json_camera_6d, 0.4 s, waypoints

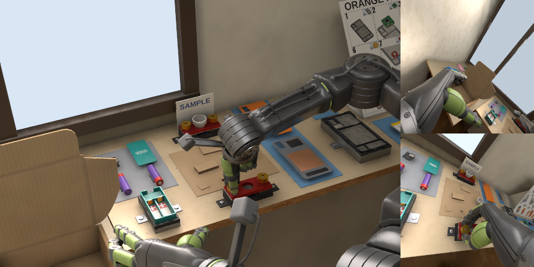R 68 108 1377, 3 83 56, 4 -56 83, 15, tips 10 29 123, 25 58 125, 5 61 125, -10 43 56, -22 42 51. L -54 140 895, -11 -18 98, 99 -1 11, 96, tips 15 12 123, 21 -106 124, 4 -106 125, -13 -107 122, -28 -104 102. Base. Camera 900, -4 -83 -56
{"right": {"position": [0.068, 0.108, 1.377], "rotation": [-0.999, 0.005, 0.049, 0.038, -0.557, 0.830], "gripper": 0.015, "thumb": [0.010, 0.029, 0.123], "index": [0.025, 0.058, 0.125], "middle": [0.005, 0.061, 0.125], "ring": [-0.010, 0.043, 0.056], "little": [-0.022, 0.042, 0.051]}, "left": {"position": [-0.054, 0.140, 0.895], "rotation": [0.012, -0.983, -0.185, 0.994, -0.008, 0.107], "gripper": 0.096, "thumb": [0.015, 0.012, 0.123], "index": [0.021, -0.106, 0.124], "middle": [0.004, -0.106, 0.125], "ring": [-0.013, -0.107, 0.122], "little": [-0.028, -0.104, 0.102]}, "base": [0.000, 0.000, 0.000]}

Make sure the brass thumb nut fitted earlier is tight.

{"right": {"position": [0.068, 0.108, 1.377], "rotation": [-0.998, 0.002, 0.056, 0.045, -0.557, 0.829], "gripper": 0.026, "thumb": [0.010, 0.023, 0.124], "index": [0.025, 0.064, 0.125], "middle": [0.006, 0.068, 0.125], "ring": [-0.010, 0.042, 0.056], "little": [-0.021, 0.042, 0.051]}, "left": {"position": [-0.054, 0.140, 0.895], "rotation": [0.012, -0.983, -0.185, 0.994, -0.008, 0.107], "gripper": 0.096, "thumb": [0.015, 0.012, 0.123], "index": [0.021, -0.106, 0.124], "middle": [0.004, -0.106, 0.125], "ring": [-0.013, -0.107, 0.122], "little": [-0.028, -0.104, 0.102]}, "base": [0.000, 0.000, 0.000]}
